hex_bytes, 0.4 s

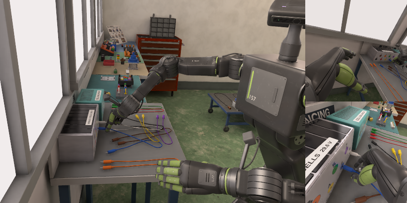R -185 564 1077, -46 89 -5, -13 -1 99, 11, tips 12 30 124, 15 66 125, 7 44 71, -10 41 63, -21 40 58. L 99 411 571, -30 53 79, 95 23 21, 96, tips 15 12 123, 21 -106 124, 4 -106 125, -13 -107 122, -28 -104 102. Base. Camera 602, 2 36 93, 100 -6 0

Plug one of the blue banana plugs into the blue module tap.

8017FD8088157EB80AF9C81983A7FC8167AB8047FA7FF8248017F98247FC7F880E8008008008008008000008008008008008008008008008008008008008008008007FF8017FD
